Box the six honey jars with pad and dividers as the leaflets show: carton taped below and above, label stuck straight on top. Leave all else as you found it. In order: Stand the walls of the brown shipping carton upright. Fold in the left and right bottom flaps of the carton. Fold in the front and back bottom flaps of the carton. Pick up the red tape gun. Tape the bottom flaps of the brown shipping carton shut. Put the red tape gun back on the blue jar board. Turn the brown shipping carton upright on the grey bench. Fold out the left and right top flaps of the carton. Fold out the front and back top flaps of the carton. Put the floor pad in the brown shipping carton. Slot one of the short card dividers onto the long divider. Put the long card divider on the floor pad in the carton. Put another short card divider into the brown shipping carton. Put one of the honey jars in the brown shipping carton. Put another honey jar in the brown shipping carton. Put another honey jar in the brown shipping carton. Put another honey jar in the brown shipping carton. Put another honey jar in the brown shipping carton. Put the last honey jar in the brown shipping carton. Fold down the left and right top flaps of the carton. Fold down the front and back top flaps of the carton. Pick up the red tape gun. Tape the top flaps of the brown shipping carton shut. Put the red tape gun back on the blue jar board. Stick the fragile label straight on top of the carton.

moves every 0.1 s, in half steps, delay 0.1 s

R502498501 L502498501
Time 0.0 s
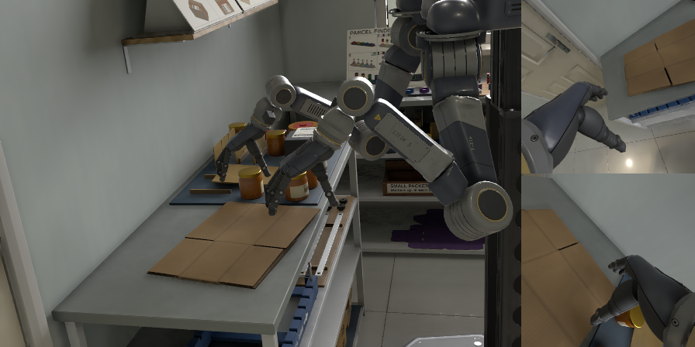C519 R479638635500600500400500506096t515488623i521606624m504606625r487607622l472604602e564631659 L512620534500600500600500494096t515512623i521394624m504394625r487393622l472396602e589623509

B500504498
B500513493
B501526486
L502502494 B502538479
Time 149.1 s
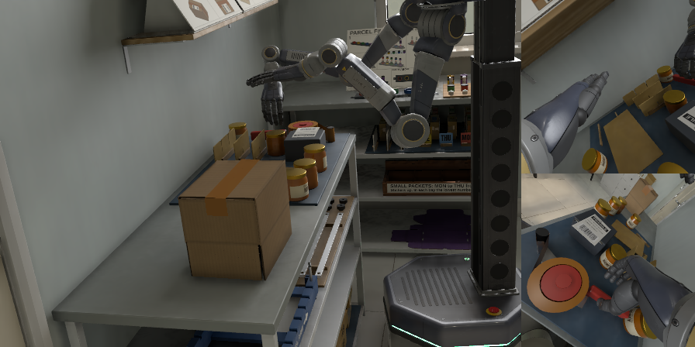C519 R506643797502600500490500401043t515518625i521576625m504576626r487576622l472578609e576612809 L508608710467590528583541463030t555396575i526357597m504347602r482355597l460377585e594629664

hold
hold
hold
R518486510500522500500
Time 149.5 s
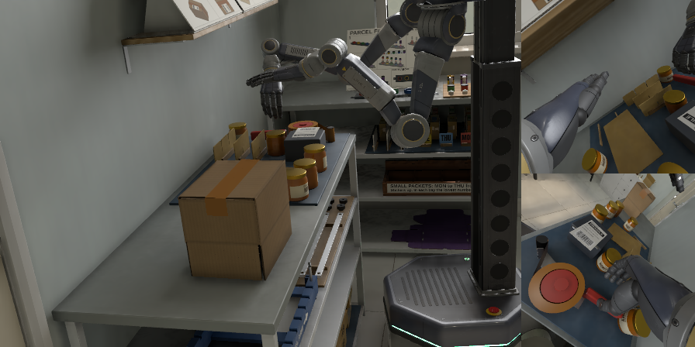C519 R506640797502600500490500401044t515517625i521577625m504576626r487577622l473579609e575611810 L508608710468590528583541463030t555396575i526357597m504347602r482355597l460377585e594629664

R535474519500544500500
R543472522500550500500
R541474521500550500500
R539474522502550501500
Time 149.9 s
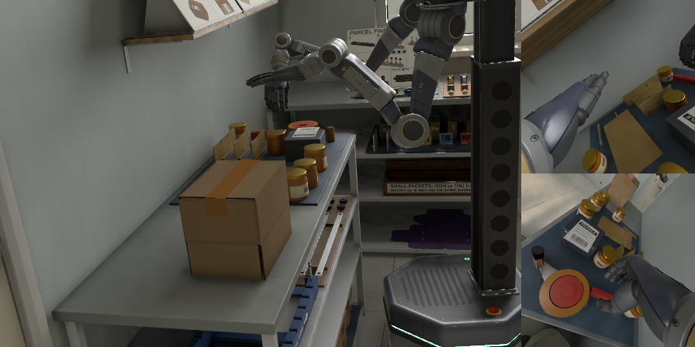C519 R512635800501600499465500406044t515517625i521577625m504576626r487577622l473579609e582619809 L508608710467590528583541463030t555396575i526357597m504347602r482355597l460377585e594629664

R537474520502550501500
R537472520500550500500
R539472522500550500500
R539474522500550500500
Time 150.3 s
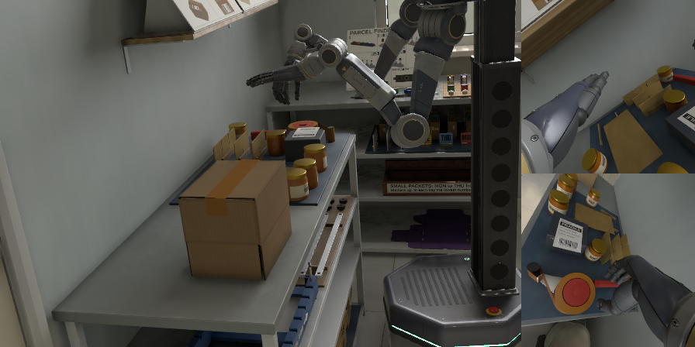C519 R520630805500600500431500427044t515517625i521577625m504576626r487577622l473579609e591626806 L508608710468590528583541463030t555396575i526357597m504347602r482355597l460377585e594629664

R539474522501550498500
R539472522501550498500
R540472520500550500500
R538472519500550500500
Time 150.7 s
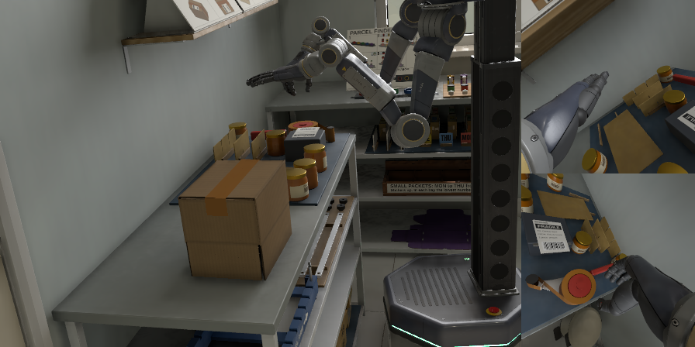C519 R528624810500600500409500459044t515517625i521577625m504576626r487577622l473579609e596630804 L508608710468590528583541463030t555396575i526357597m504347602r482355597l460377585e594629664

R535474519500546500500
R524486511500528500500
hold
hold
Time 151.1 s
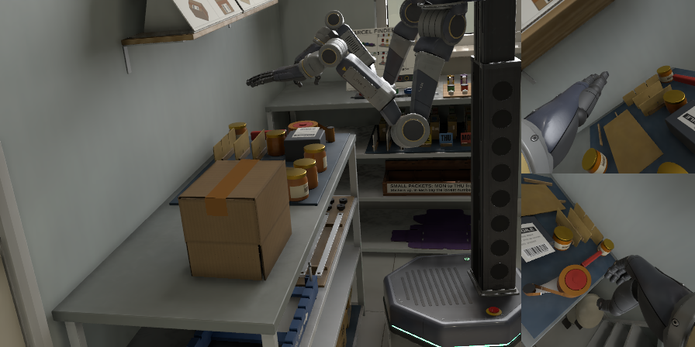C519 R535619813499600499401499490044t515517625i521577625m504576626r487577622l473579609e599631802 L508608710467590528583541463030t555396575i526357597m504347602r482355597l460377585e594629664

R500498500
hold
B500502500
B501508499
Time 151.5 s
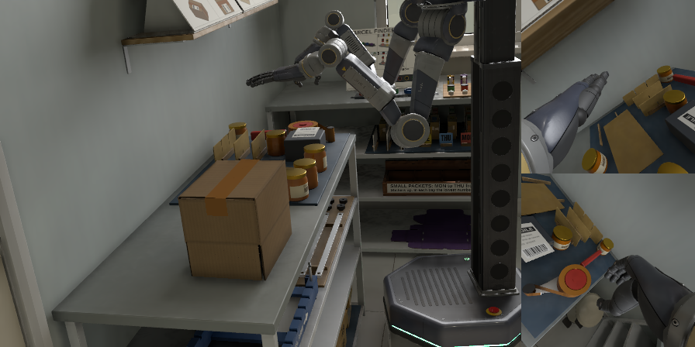C519 R535619813500600500401500490044t515517625i521577625m504576626r487577622l473579609e599631802 L508608710468590528583541463030t555396575i526357597m504347602r482355597l460377585e594629664

B502514498
B502520497
B502526496
B503531495
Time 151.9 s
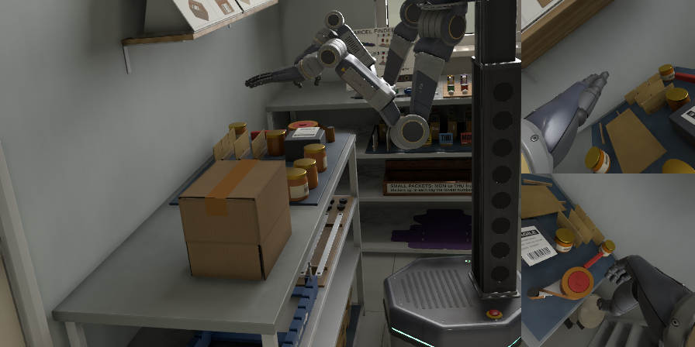C519 R534619809500600499400500490044t515517625i521577625m504576626r487577622l473579609e598631797 L506608706468590528583541463030t555396575i526357597m504347602r482355597l460377585e592629659

B504536495
B505541494
B505545493
B505549492
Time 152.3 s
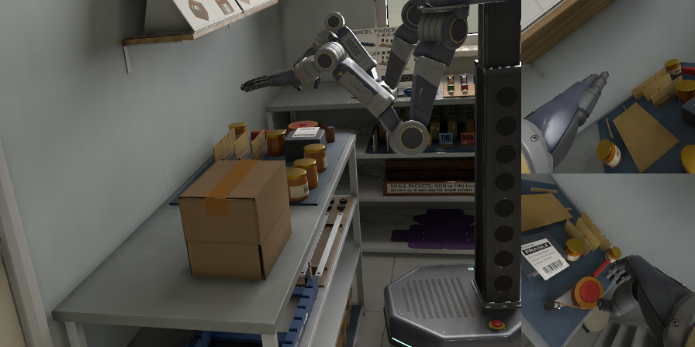C519 R533619795500600499400500492044t515517625i521577625m504576626r487577622l473579609e596631782 L503608693468590528582541461030t555396575i526357597m504347602r482355597l460377585e588629644

B506554492
B507558492
B507561491
B507564490
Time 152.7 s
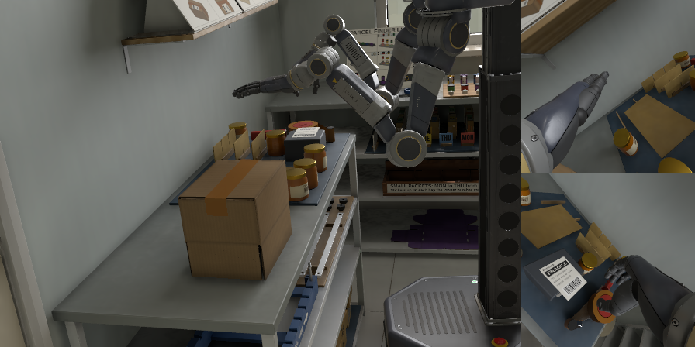C519 R530619774500600499400500494044t515517625i521577625m504576626r487577622l473579609e593631760 L498608673469590529581541459030t555396575i526357597m504347602r482355597l460377585e581629622

B507566490
B507568490
B508569490
B508571489
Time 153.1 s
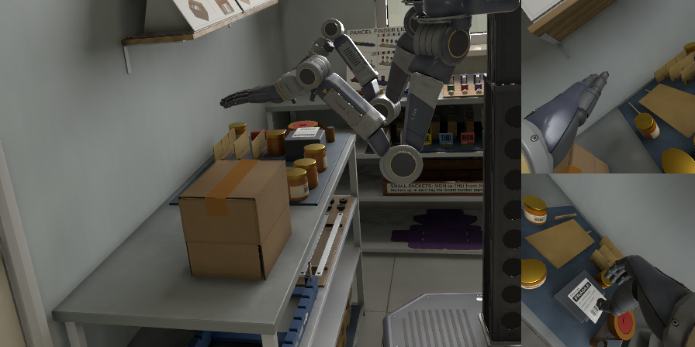C519 R526619749500600500400500498044t515517625i521577625m504576626r487577622l473579609e588631733 L490608648470590530580541457030t555396575i526357597m504347602r482355597l460377585e572629596

B508572489
B508572489
B508571490
B508570490
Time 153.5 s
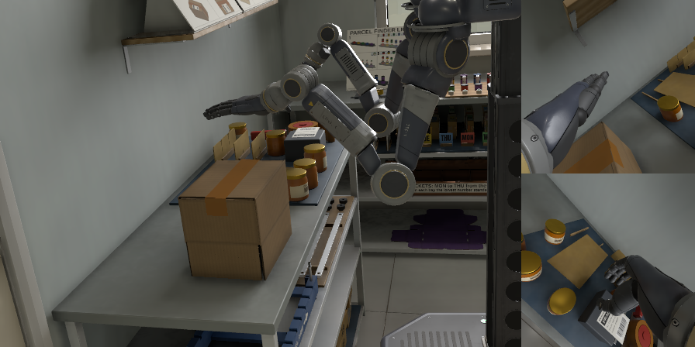C519 R520619721500600500400500501044t515517625i521577625m504576626r487577622l473579609e582631703 L481608622471590531579541454030t555396575i526357597m504347602r482355597l460377585e562629567

B508569490
B507568490
B507566490
B507563490
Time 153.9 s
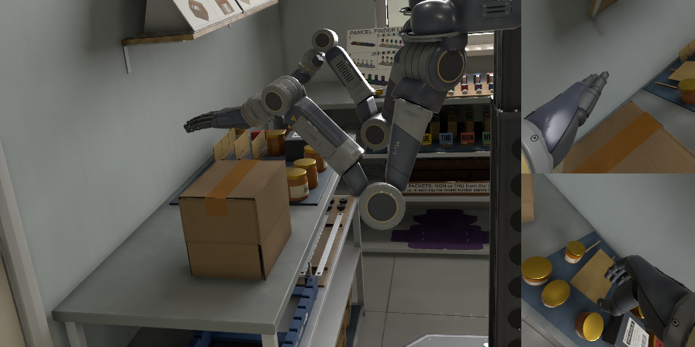C519 R513619695500600500400500504044t515517625i521577625m504576626r487577622l473579609e575631675 L472608597472590532577541452030t555396575i526357597m504347602r482355597l460377585e550629539

B507560491
B506556492
B506553492
B506549492
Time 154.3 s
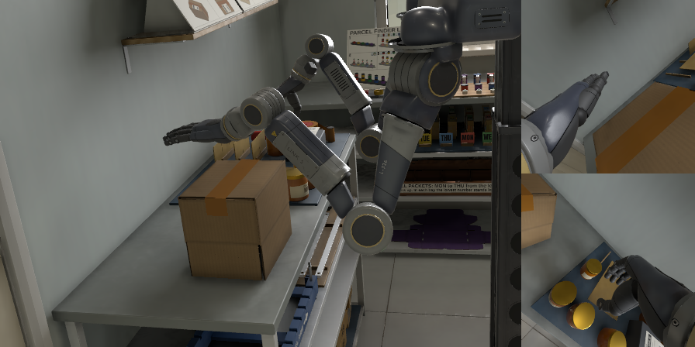C519 R507619671500600500400500507044t515517625i521577625m504576626r487577622l473579609e568631650 L463608575473590533576541450030t555396575i526357597m504347602r482355597l460377585e540629515

B505544493
B504539494
B503535495
B503529496
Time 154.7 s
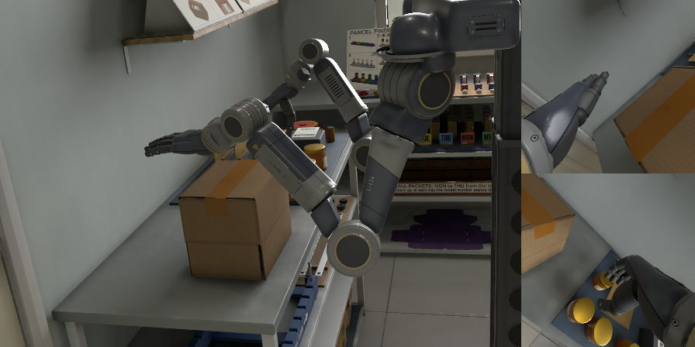C519 R502619654500600500400500509044t515517625i521577625m504576626r487577622l473579609e563631632 L456608559474590534575541448030t555396575i526357597m504347602r482355597l460377585e531629497

B503524497
B502518497
B501513498
B501507499
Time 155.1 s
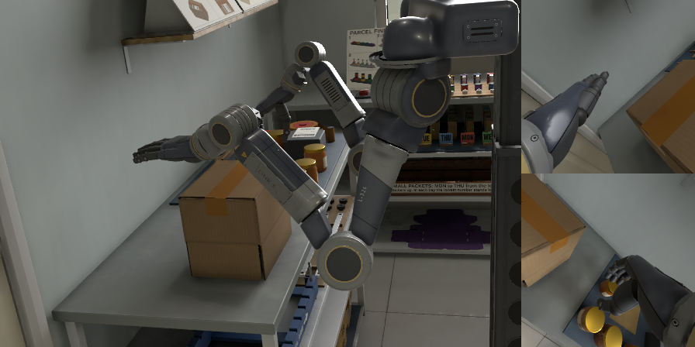C519 R499619645500600500401500510044t515517625i521577625m504576626r487577622l473579609e560631622 L452608550474590534574541447030t555396575i526357597m504347602r482355597l460377585e527629488

hold
hold
hold
Lt509506503i500504505m500501502
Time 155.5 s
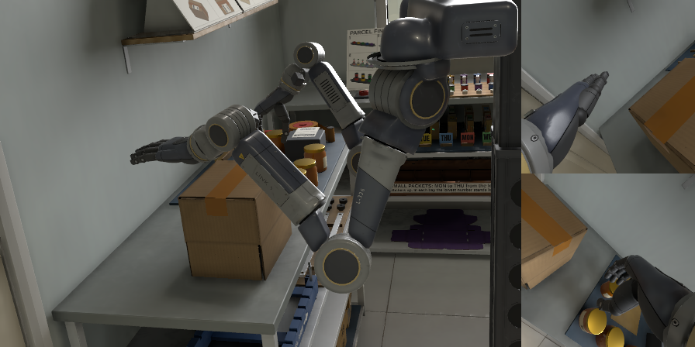C519 R499619644500600500401500510044t515517625i521577625m504576626r487577622l473579609e559631620 L451608549474590534574541447030t555396575i526357597m504347602r482355597l460377585e526629486

Lt522529518i498514514m500511510r501505505l501501501
Lt516558536i496522520m500528519r502511510l503504505
Lt484582545i495529520m500534518r504529520l507511511
Lt443583532i497520512m500528511l508512512
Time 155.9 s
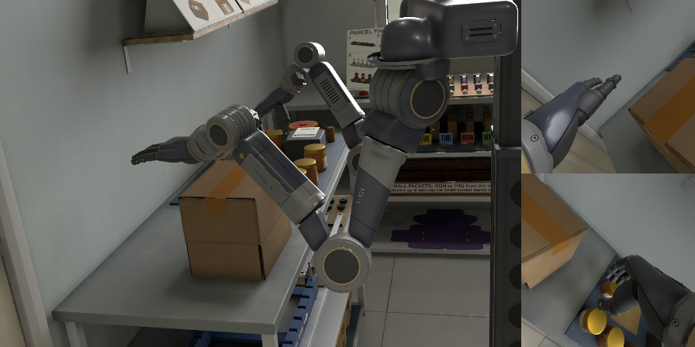C519 R499619644500600500401500510044t515517625i521577625m504576626r487577622l473579609e559631620 L451608549474590534574541447044t576424593i524370611m504361614r483361603l461378587e526629486

Lt448557513m500516505r503516509l508514511
Lt466530499i500507503m500510501r502512505l505509507
Lt487513497m500506500r501509503
Lt494506498
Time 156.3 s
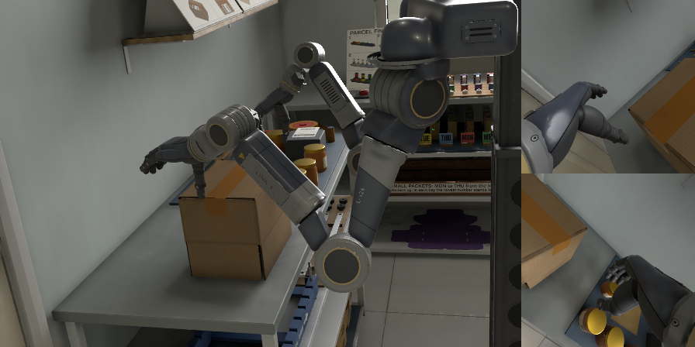C519 R499619644500600500401500510044t515517625i521577625m504576626r487577622l473579609e559631620 L451608549474590534574541447096t521507625i521391623m504390625r487387620l471394601e526629486

R501500498500498500500t500497500i500502500m500503500r500502500l500503500 L503500499501500498500t497500500i500503501m500503500r500504500l501502501
R492512480500478500500r500503500 L507510497514496483500
R482524459500458500500i500502500r500502500 L511522495526492465500t500497501i500502501m500504500r500503500
R478528451497454501500t501496500i500504500m500504500r500504500l500503500 L512530493531490458500t500496501i500504501m500502500r500503500l500501501
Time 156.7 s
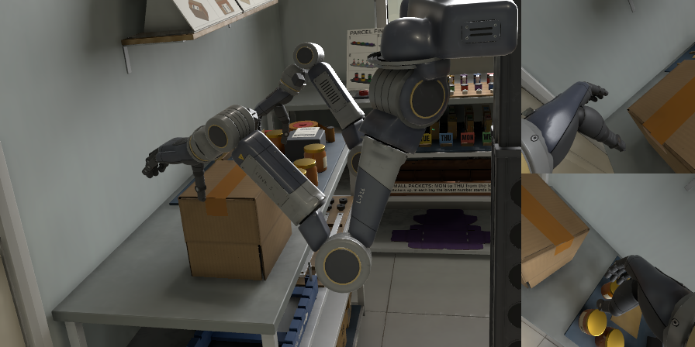C519 R498620642500600500400500503048t514515625i521578625m504578626r487579622l473581609e559631620 L452609549478590537577539450096t515511623i521396625m504395625r488395621l472397603e526630487

R480526455491462499500t501498500i500503500m500502499r500502500l500502500 L512532493532490457500t500489503i499508502m500503501r500504500l500503502
R485522465481478496500t500497500i500503500m500503500r500503500l500503500 L513530495533490455500t500497500i500502500m500501500l500502501
R487516477472494495500t500497500i500502500m500503500r500502500l500502500 L513530495532490457500t500489502i500499500m500504500r500504500l500504502
R491512484462510491500i500502500r500502500 L513532495532490457500t500503499i500492498m500502500l500502501
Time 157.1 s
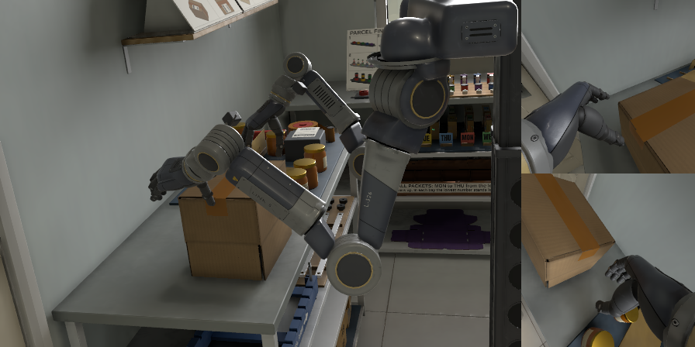C519 R493626633502600492403500476054t515512625i521582625m504581625r487582622l473584609e560632619 L455616549504581558591521464086t515503626i521406627m504398626r488399621l472400605e531632488

R496510492457522488500i500502500r500502500l500501500 L513534495532490457500t500500499i500496498m500505500r500504500l500502501
R496510495456526487500 L513534495532490457500m500505500
R496510495453526487500t500499500m500501500r500502500l500501500 L515534496532490457500t500498499i500502499m500505500r500504500l500502501
R496510495453526487500i500501500l500501500 L518534495532490457500t500497500i500504500m500504500
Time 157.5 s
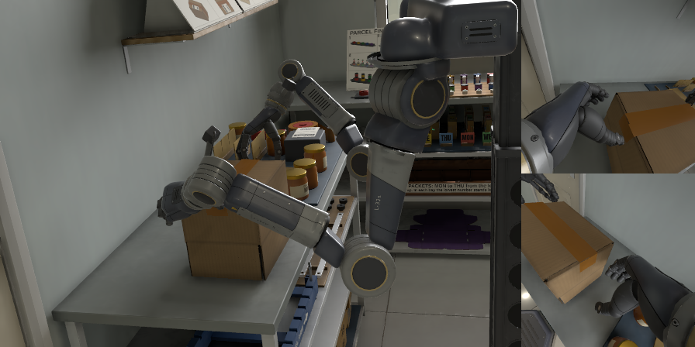C519 R492628629507592462401503488059t515510625i521584625m504584626r487584622l472586609e558631618 L458622548523559577596497473085t515502625i521401626m504404625r488404621l472404607e536634491

R496510495456526487500t500498500m500502500l500501500 L518534495532490457500t500496500i500505500m500505500r500504500l500503501
R497512493456528487500i500501500 L517534497532490457500i500505500
R498512492456528487500i500502500r500501500l500501500 L515536496532490457500t500496500i500504500m500504500r500504500l500503501
R498512492455526488500t500499500 L517536497532490457500t500497500i500504500
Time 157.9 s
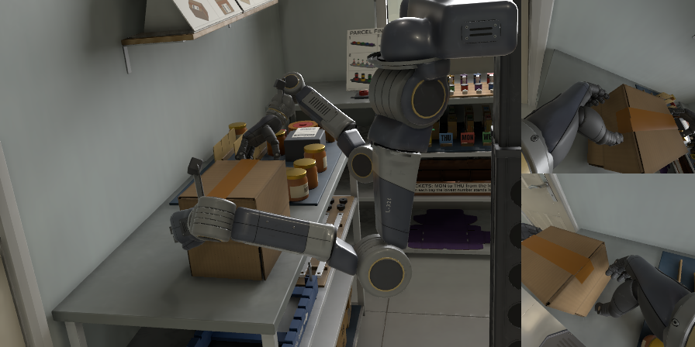C519 R490630627504572431401512507062t515508625i521585625m504585626r487586622l472588609e560632616 L462629548532528591593471477075t515498625i521407625m504409625r488408621l473407608e543637494

R498512492453526487500t500499500m500501500r500502500l500501500 L518534498530490460500t500492500i500504500m500502500
R498514492454526486500t500499500 L513522499518494474500t501482499i500509500m500505499
R498514492456526487500t500498500i500501500m500502500l500501500 Lt500498500i500502500m500501500
R500514490455526488500m500501500 Lt500507500i500499500m500499500
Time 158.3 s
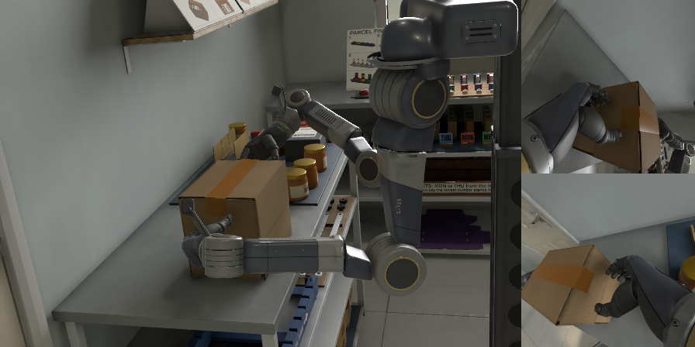C519 R489632624494543410406527520064t515508625i521586625m504586626r487587622l472589609e564635612 L465635548529500596583450475060t515488625i521413625m504413625r488411621l472409608e549638496

R499512487455526488500i500502500m500501500r500501500l500501500 Lt499510500
R499512487456526487500 Li500498500
R502512487456524487500
R500508486471516492500 L504498505
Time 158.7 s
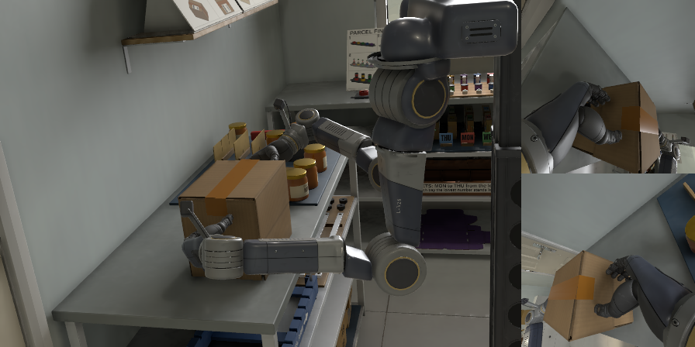C519 R488634621477511403414543526067t515506625i521588625m504587626r487588622l472590609e572637607 L465635548530500596583450475067t515494624i521412626m504412625r488411621l472409608e549638496

R497502486 L505498511
R497500486 L505500513
R497500486 L505500513
R497498486 L507498515
